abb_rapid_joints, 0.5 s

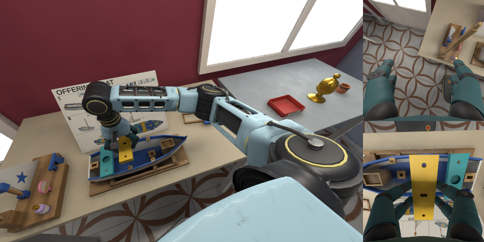R joints 69 20 -71 92 71 -102 -6, 466 -38 153, -1 0 -100, 30 95 0, 37, tips 19 -26 130, 19 28 131, -19 27 131, -19 -26 131. L joints 117 100 -85 123 -95 97 -70, 401 451 354, 44 13 -89, 3 -99 -13, 112, tips 19 66 131, 19 -66 131, -19 -66 131, -19 66 131. Torso joints 770. Base. Camera 116 -43 616, 52 -38 -76, -59 -81 0
T_ROB_R: MoveAbsJ [69.4,20.2,-71.1,92.3,71.0,-101.6,-5.6], vmax, fine, tool0;
T_ROB_R: g_MoveTo 37.1;
T_ROB_R: Set_thumb [18.6,-25.7,130.1];
T_ROB_R: Set_index [18.6,27.6,130.7];
T_ROB_R: Set_middle [-18.6,27.1,130.8];
T_ROB_R: Set_ring [-18.6,-26.3,130.7];
T_ROB_L: MoveAbsJ [116.8,100.0,-85.3,122.9,-94.6,97.1,-69.6], vmax, fine, tool0;
T_ROB_L: g_MoveTo 111.7;
T_ROB_L: Set_thumb [18.6,66.1,131.0];
T_ROB_L: Set_index [18.6,-66.1,131.0];
T_ROB_L: Set_middle [-18.6,-66.1,131.0];
T_ROB_L: Set_ring [-18.6,66.1,131.0];
Set_torso [769.5];
Set_base [0.0,0.0,0.0];

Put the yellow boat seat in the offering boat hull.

T_ROB_R: MoveAbsJ [66.8,18.6,-73.4,91.0,68.0,-98.3,-5.6], vmax, fine, tool0;
T_ROB_R: g_MoveTo 22.2;
T_ROB_R: Set_thumb [18.6,-0.4,120.0];
T_ROB_R: Set_index [18.6,-11.7,111.6];
T_ROB_R: Set_middle [-18.6,-11.6,111.6];
T_ROB_R: Set_ring [-18.6,12.0,112.1];
Set_base [0.0,0.2,0.0];
